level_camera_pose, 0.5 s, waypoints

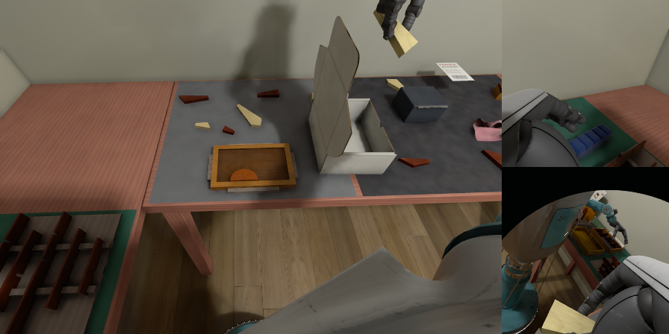R 222 160 391, 10 98 -17, -82 -1 -58, 13, tips 17 27 125, 15 66 126, 7 44 67. L -507 393 -10, 25 57 78, 95 0 -30, 96, tips 15 12 123, 21 -106 124, 4 -106 125. Base. Head -27 53. Camera 552, 0 79 61, 100 0 0
R556540348510598483418499442013t500500500i500500500m500500500 L373598248525557578595500470096t500500500i500500500m500500500 B500500500 E500500

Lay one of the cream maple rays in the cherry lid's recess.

R535545345510599493451498413000t500504499i501495499
